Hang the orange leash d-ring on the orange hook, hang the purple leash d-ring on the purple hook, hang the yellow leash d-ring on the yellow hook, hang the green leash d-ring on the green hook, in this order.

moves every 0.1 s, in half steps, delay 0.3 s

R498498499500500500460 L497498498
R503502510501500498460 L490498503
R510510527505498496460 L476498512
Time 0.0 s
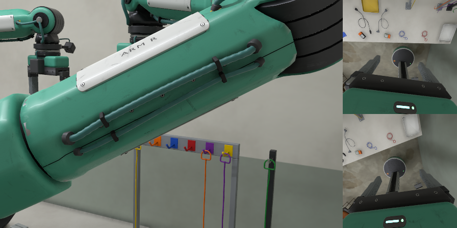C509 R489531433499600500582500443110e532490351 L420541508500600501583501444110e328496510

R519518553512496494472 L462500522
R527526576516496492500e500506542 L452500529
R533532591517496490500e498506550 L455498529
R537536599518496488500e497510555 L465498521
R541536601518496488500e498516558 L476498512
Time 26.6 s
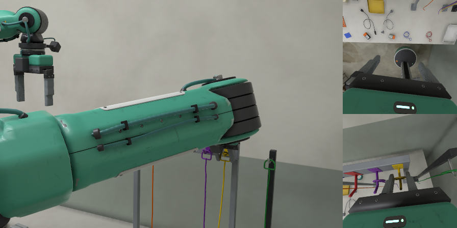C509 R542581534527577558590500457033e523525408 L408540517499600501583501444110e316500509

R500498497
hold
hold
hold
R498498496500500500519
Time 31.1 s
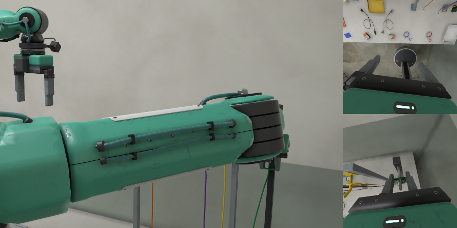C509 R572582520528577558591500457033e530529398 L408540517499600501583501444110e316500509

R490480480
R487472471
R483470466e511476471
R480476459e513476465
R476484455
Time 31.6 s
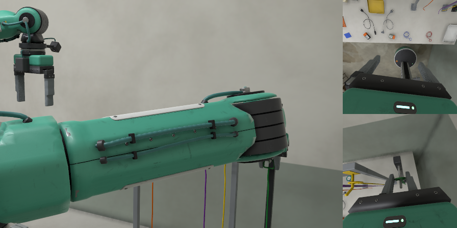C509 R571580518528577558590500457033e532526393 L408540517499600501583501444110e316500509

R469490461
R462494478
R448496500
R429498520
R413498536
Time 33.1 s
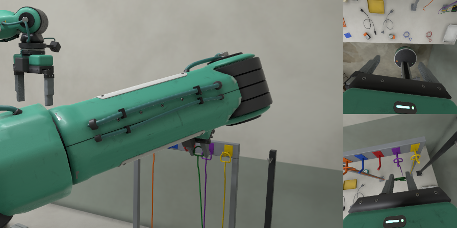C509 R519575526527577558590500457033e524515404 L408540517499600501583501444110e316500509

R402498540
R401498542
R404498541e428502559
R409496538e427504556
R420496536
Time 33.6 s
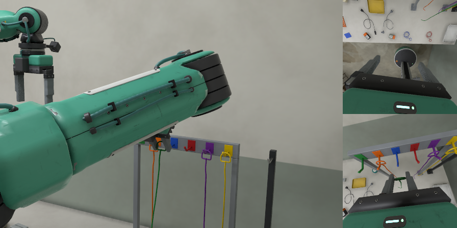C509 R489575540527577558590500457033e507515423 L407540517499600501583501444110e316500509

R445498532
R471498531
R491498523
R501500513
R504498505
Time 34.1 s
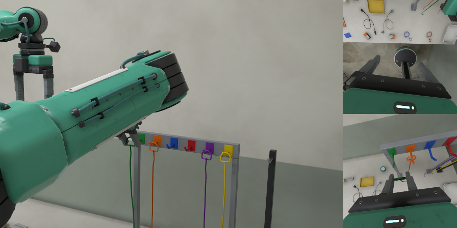C509 R469575551527577558590500457033e491516434 L407540517500600501583501444110e317500509

R501496498501500498500
hold
hold
hold
R502498497
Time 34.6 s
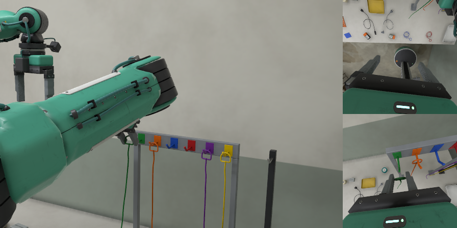C509 R469576554528577558590500457033e489518436 L408540517499600501583501444110e317500509

hold
hold
hold
R506500509
R512504521
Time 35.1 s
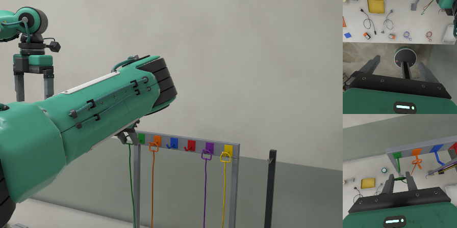C509 R469576554528577558590500457033e489518436 L407540517500600501583501444110e317500509

R514510525
R515514523
R512514521
R512514518
R510510517
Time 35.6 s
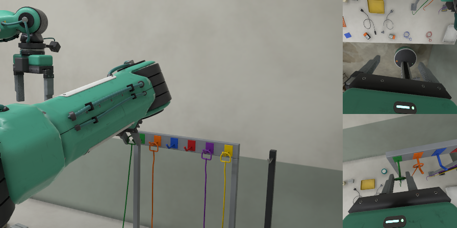C509 R471577558528577558590500457033e486521438 L407540517500600501583501444110e317500509

R511508515
R509508509
R506508502
R502504497
hold
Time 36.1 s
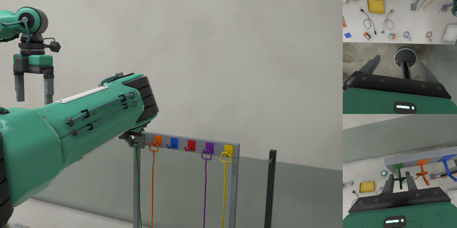C509 R474581565527577558590500457033e479528442 L407540517500600501583501444110e317500509

hold
hold
hold
hold
R499500494500500500519
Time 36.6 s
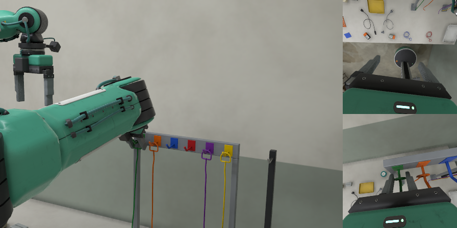C509 R474582566528576558590500457033e479528442 L407540517500600501583501444110e317500509

hold
hold
hold
hold
hold
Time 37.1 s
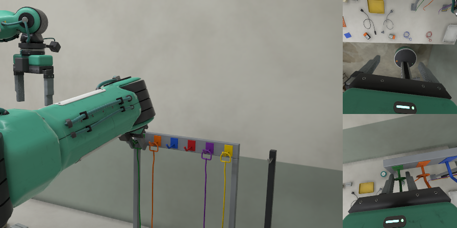C509 R474582566528576558590500457033e479528442 L407540517500600501583501444110e317500509

hold
hold
hold
R498484486
R492468474
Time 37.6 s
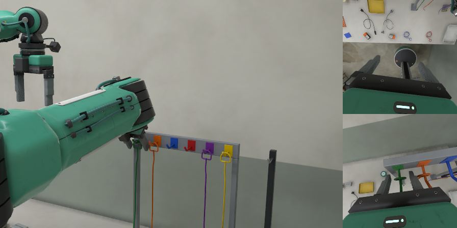C509 R474583566528577558590500457052e479529442 L407540517500600501583501444110e317500509

R485448459 L501498496
R477432446
R474424440
R474424440
R479436450
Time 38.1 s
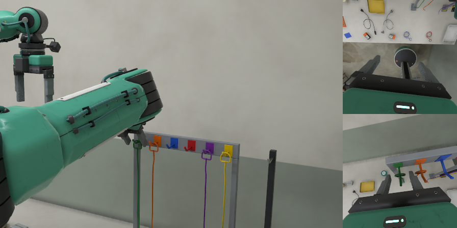C509 R472577562528576558590500457052e483522439 L407540517500600500583501444110e317500509

R483452463
R489470475
R494480484
R500488490
hold
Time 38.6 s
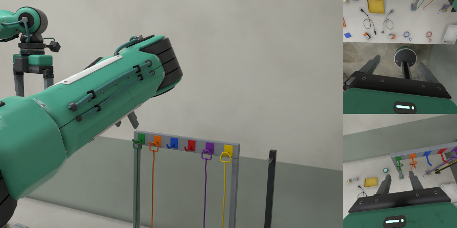C509 R466560549528576558590499457052e491508432 L407540516500600501583501444110e316500509

hold
hold
hold
hold
R500498493
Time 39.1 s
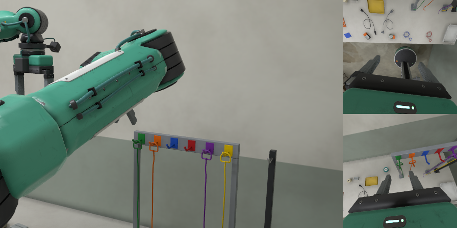C509 R466557547528577558590499457052e492506430 L407540517499600501583501444110e317500509

hold
hold
hold
hold
hold
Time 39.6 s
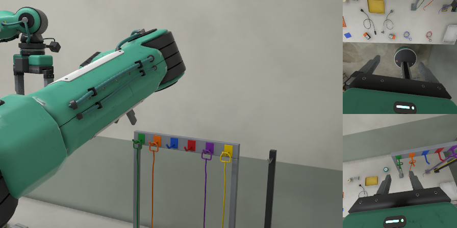C509 R465557547528577558590499457052e492506430 L407540517500600501583501444110e317500509

hold
hold
hold
hold
hold
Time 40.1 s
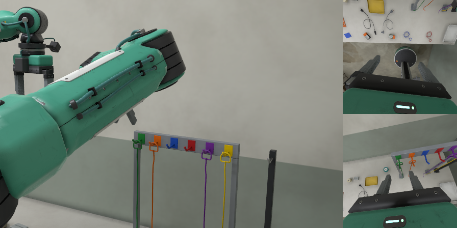C509 R465557547528577558590499457052e492506430 L407540517500600501583501444110e317500509

hold
hold
hold
hold
hold
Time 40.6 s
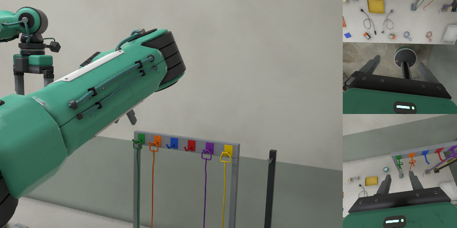C509 R465557547528577558590499457052e492506430 L407540517500600501583501444110e317500509

hold
hold
hold
hold
hold
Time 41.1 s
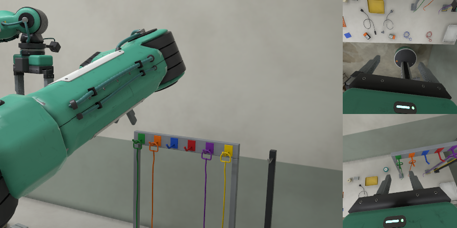C509 R465557547528577558590499457052e492506430 L407540517500600501583501444110e317500509

hold
hold
hold
hold
hold
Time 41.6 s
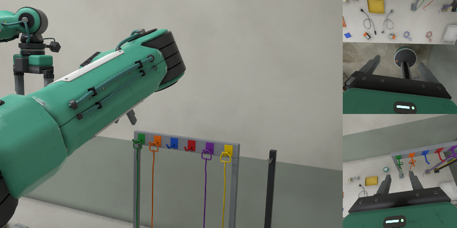C509 R465557547528577558590499457052e492506430 L407540517500600501583501444110e317500509

done
